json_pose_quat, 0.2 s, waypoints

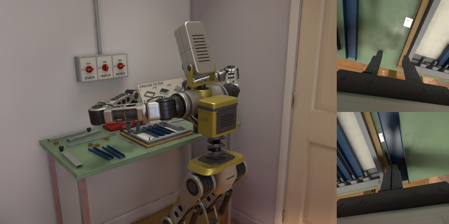R 362 -197 87, 6 -1 -100, -5 -100 1, 1. L 364 198 89, 0 0 -100, 3 -100 0, 46. Base. Camera -1020 1057 652, 75 -60 -27, -63 -78 -3
{"right": {"position": [0.362, -0.197, 0.087], "rotation": [0.004, 0.999, -0.023, 0.029], "gripper": 0.001}, "left": {"position": [0.364, 0.198, 0.089], "rotation": [0.002, 1.000, 0.014, 0.000], "gripper": 0.046}, "base": [0.000, 0.000, 0.000]}

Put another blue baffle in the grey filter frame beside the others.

{"right": {"position": [0.379, -0.113, 0.072], "rotation": [0.001, 0.999, -0.017, 0.036], "gripper": 0.000}, "left": {"position": [0.355, 0.299, 0.088], "rotation": [0.001, 1.000, -0.010, 0.007]}}
